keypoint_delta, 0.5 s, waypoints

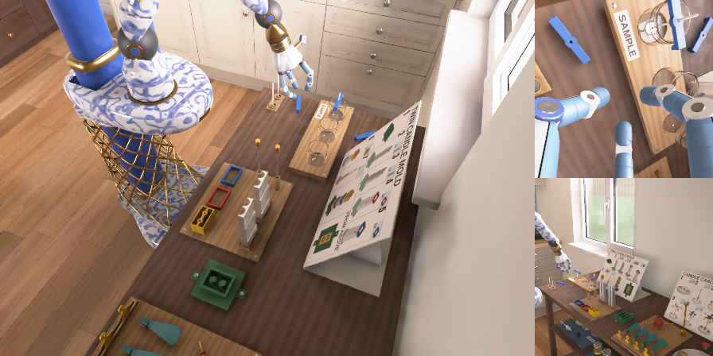R 95 710 932, 37 92 -7, 31 -20 -93, 37, tips 0 -25 147, 23 13 147, -24 14 147. Base. Camera 849, 0 78 63, 100 0 0

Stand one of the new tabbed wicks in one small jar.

R468488562425507493415528537t500511498i487493496m513492497 B500500500
